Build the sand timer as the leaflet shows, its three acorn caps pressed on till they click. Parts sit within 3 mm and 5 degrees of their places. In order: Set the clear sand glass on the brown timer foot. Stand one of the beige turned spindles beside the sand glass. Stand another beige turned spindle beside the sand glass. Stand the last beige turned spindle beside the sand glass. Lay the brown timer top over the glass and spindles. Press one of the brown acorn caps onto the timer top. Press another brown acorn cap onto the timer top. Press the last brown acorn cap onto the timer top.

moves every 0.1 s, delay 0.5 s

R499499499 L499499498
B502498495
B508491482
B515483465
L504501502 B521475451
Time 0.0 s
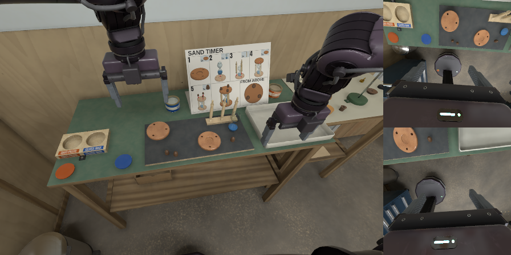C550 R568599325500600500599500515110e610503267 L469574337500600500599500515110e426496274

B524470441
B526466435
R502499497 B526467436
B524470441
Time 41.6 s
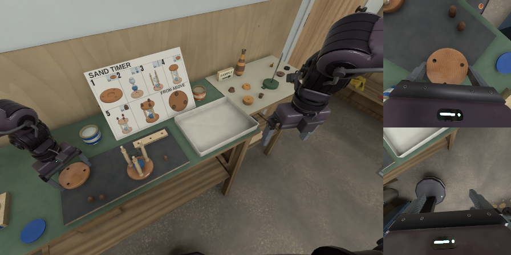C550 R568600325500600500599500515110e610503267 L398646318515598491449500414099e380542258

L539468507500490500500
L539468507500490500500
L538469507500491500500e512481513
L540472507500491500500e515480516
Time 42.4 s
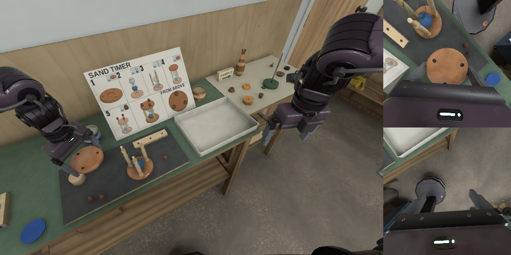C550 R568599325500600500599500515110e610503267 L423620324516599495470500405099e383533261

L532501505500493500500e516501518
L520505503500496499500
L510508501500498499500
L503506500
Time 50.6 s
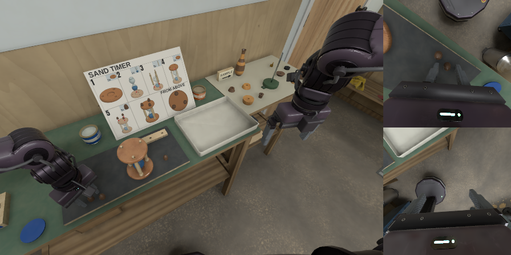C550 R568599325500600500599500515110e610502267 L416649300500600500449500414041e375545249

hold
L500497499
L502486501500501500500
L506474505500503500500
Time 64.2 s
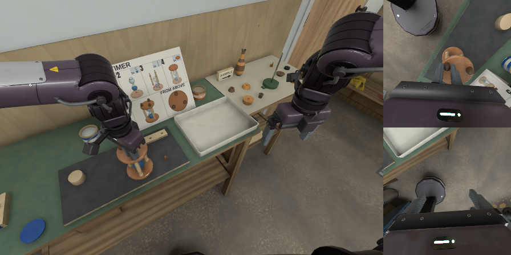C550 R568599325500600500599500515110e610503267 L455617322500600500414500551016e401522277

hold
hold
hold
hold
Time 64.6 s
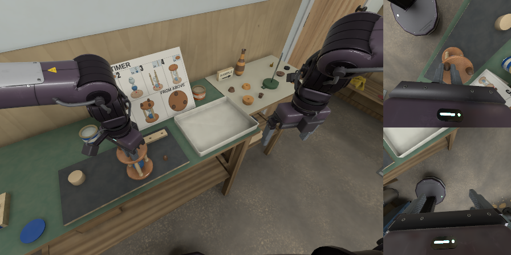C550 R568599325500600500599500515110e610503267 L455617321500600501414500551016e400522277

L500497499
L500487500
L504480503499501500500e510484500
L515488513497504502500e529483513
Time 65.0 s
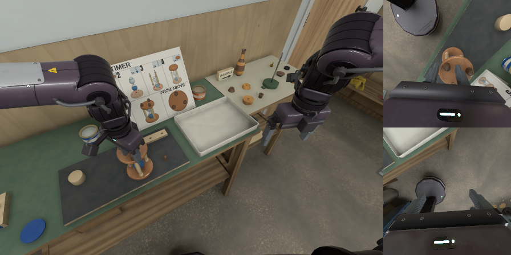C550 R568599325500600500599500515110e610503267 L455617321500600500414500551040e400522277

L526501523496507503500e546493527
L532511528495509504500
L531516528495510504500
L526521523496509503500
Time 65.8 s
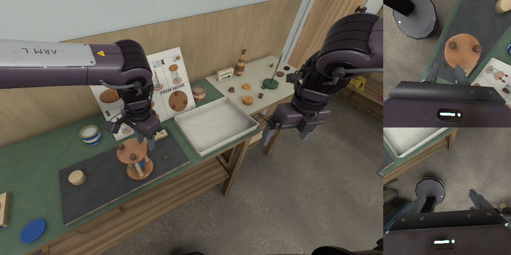C550 R568600325500600500599500515110e609503267 L468616334494600492422500562040e424519288

L500533500500502501500
L499527499
L499519499
L499510498
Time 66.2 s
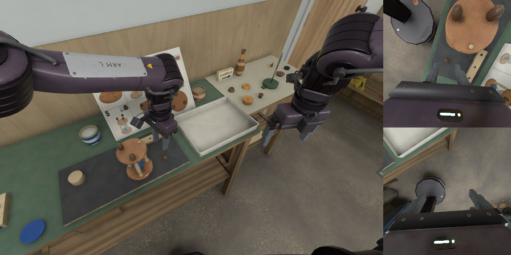C550 R568600324500600500599500515110e609503267 L475631340488599488429500570040e439528295

L499503499
hold
hold
hold
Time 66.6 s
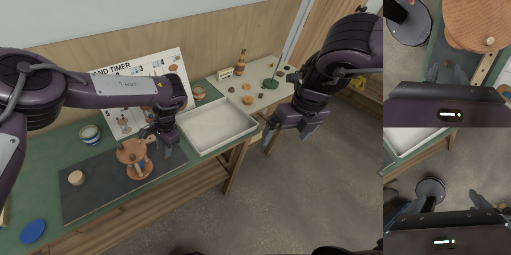C550 R568600324500600500599500515110e610503267 L475642340487598488430500571040e442536296

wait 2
L499508498
L499515498500500499500
L500517498
L499514499500500500500
hold
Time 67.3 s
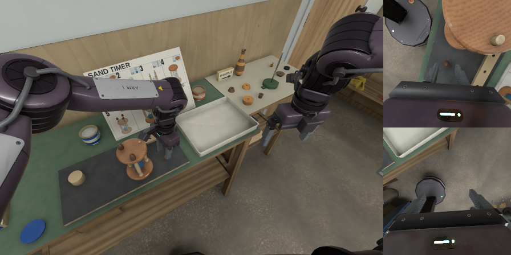C550 R568600324500600500599500515110e610503267 L475642340487598488430500571040e442536297

L499501498
L499500498500500500460
hold
hold
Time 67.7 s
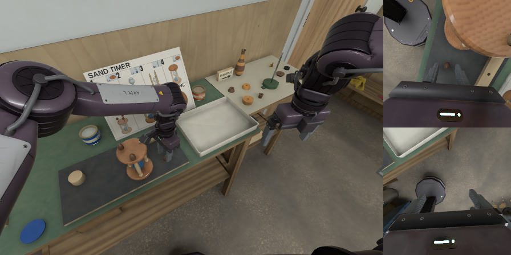C550 R568600325500600500599500515110e610503267 L475649340488598488430500571040e444541297

hold
hold
hold
hold
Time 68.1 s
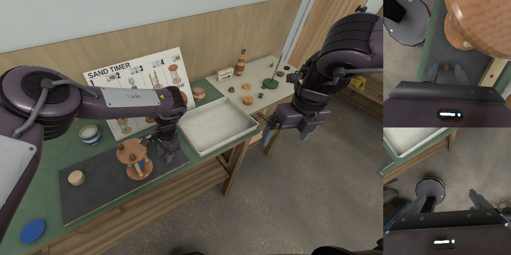C550 R568600324500600500599500515110e610503267 L475650340488598488430500571040e444542297

hold
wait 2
L499497499
L499488499
L499477498
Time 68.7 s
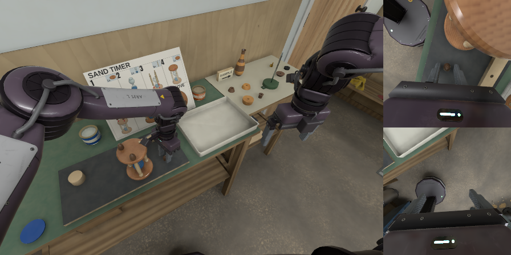C550 R568600324500600500599500515110e610503267 L475650340488598488430500571019e444542297

L498466498
L495459498
L492456498
L488456497
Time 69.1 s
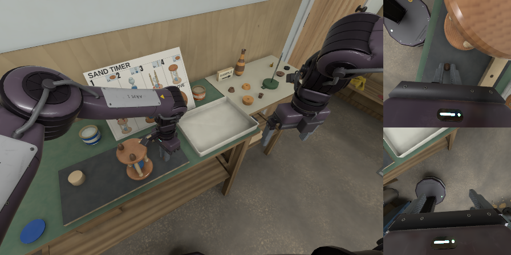C550 R568600324500600500599500515110e610503267 L475648340488598488430500571016e443540297

L482458496
L477461494
L473466492e483475486
L471475491e484477486
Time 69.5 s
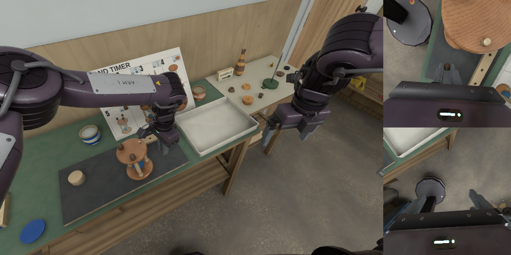C550 R568600324500600500599500515110e610503267 L473631340488599488430500571016e439529295

L477491492
L486504495
L493507498
hold
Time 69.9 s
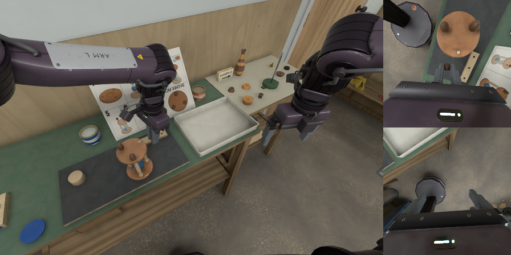C550 R568600324500600500599500515110e610503267 L466615339488599488430500571016e431517289

L499500499
hold
hold
hold
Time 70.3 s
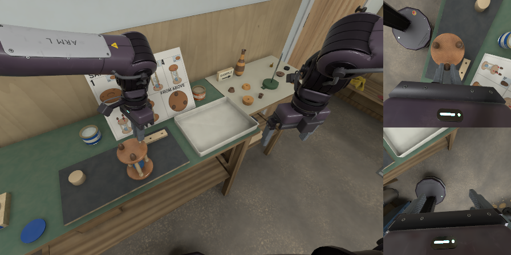C550 R568600325500600500599500515110e610503267 L457613337488598488430500571016e426515287

hold
hold
L500501498
L500503498
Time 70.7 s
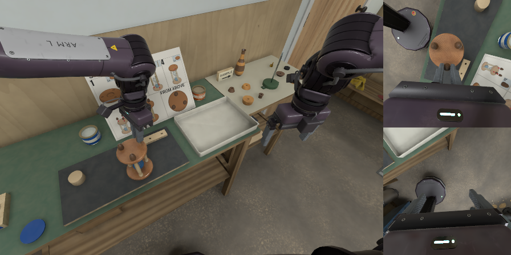C550 R568600325500600500599500515110e610503267 L457613336488598488430500571016e426515287

L499505498
L499505499
L499505499
L499505498
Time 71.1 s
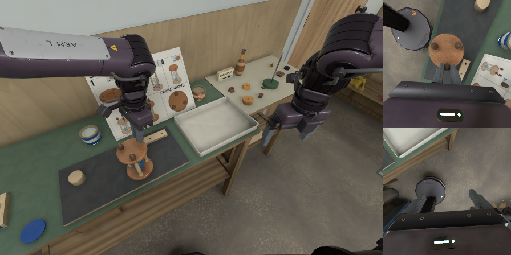C550 R568600325500600500599500515110e610503267 L457613336488598488430500571016e426515287

L499505498
L499505499
L499506498
L499508498
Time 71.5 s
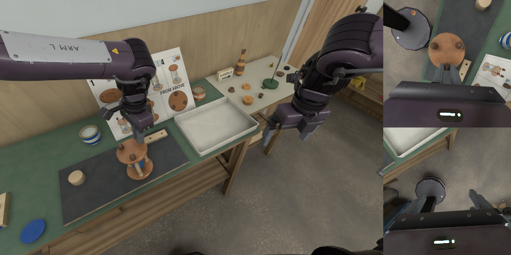C550 R568600325500600500599500515110e610503267 L457616337488598488430500571016e426517288

L498511498
L498512499
L499500499
hold
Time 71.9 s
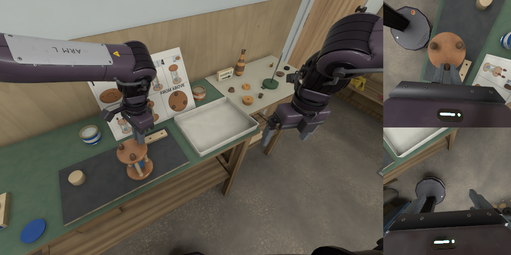C549 R568600325500600500599500515110e609503268 L457617337487598488430500571016e426517289

hold
L499500497
hold
hold
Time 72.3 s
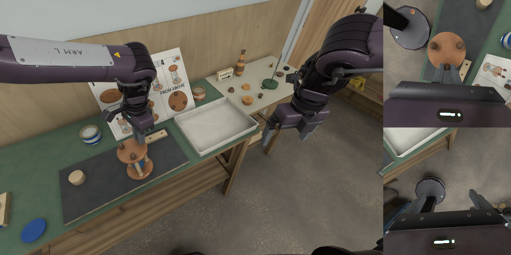C550 R568600325500600500599500515110e609503268 L457617337487598488430500571016e426518289

hold
L499500498500500500524
hold
hold
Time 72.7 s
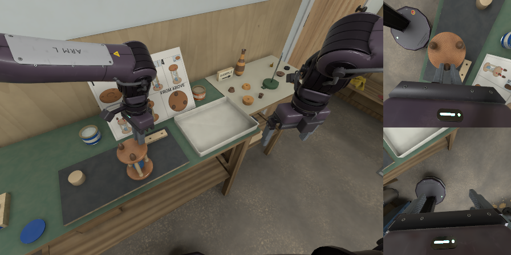C550 R568600325500600500599500515110e610503267 L457617337488598488430500571016e426517288

hold
hold
hold
L499496498
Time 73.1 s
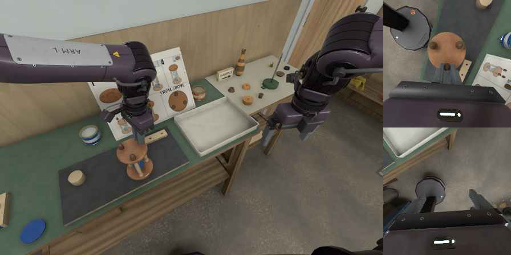C550 R568600325500600500599500515110e610503267 L457617337487598488430500571020e426517288

L499485498
L498476493
L497475479
L495477466
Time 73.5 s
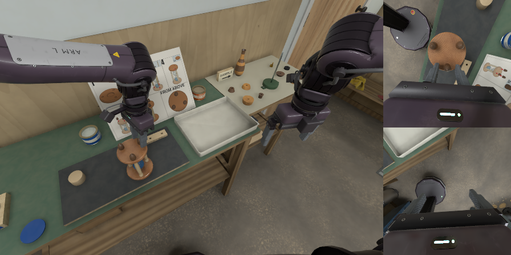C550 R568600325500600500599500515110e610503267 L457617336487598488430500571040e426517288

L494479459e480479478
L494481457e483478476
L495483459e482484478
L496486464e483491482
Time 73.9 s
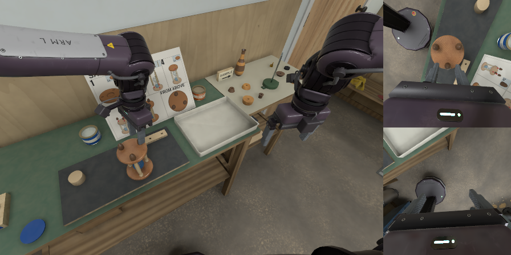C550 R568600324500600500599500515110e610503267 L457607330487598488430500571040e423512284

L496489472e488493486
L497493481e495492489
L499497491
L499499497
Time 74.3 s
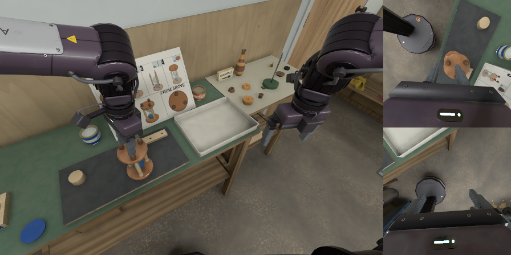C550 R568600325500600500599500515110e610503267 L455600315488599489430499571040e413504274

hold
hold
hold
hold
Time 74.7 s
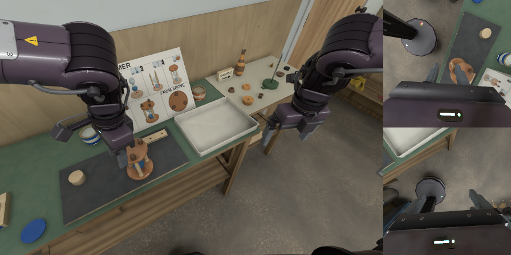C550 R568600325500600500599500515110e610503268 L454597307488599488430500571040e410501269

hold
hold
hold
hold
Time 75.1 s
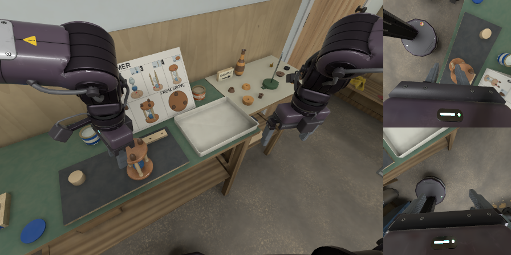C550 R568600325500600500599500515110e610503267 L454597307488598488430500571040e410501269

hold
hold
hold
hold
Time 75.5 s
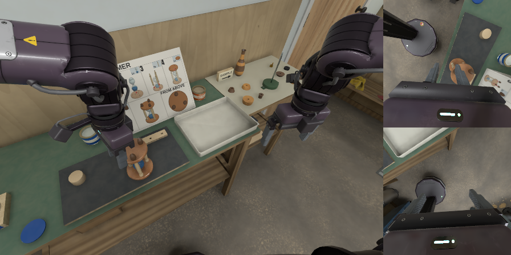C550 R568600325500600500599500515110e610503267 L454597307488598488430500571040e410501269

hold
hold
hold
hold
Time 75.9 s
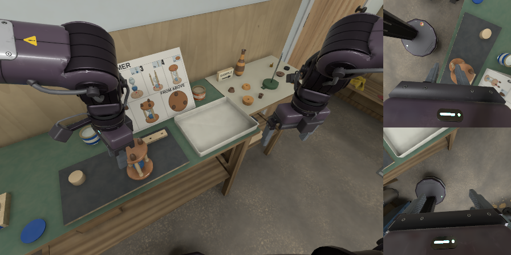C550 R568600325500600500599500515110e610503267 L454597307488598488430500571040e410501269

done
